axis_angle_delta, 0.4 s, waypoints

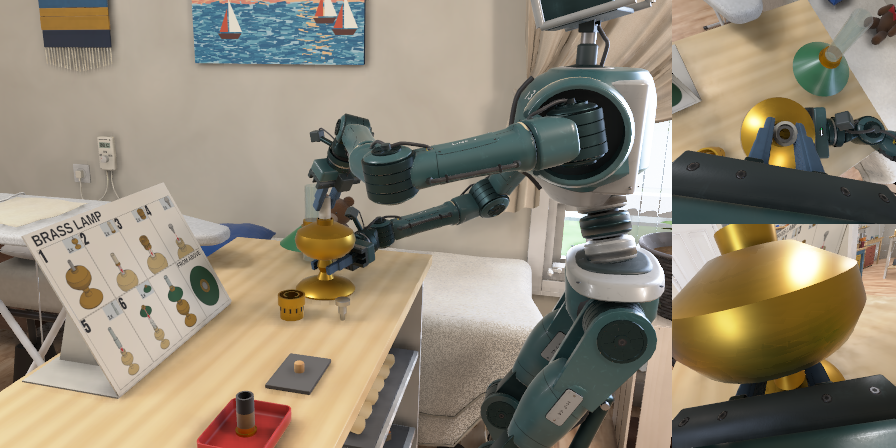R 556 9 58, 45 87 -17, 89 -46 0, 38. L 555 2 207, 41 -34 -85, -64 -77 0, 25. Base. Camera 117 1373 566, 28 -92 -27, -96 -29 0

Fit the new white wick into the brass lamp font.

right gripper: 2.8
left position: 0.0 0.0 -0.5; gripper: 2.0
base: 0.0 0.0 0.0
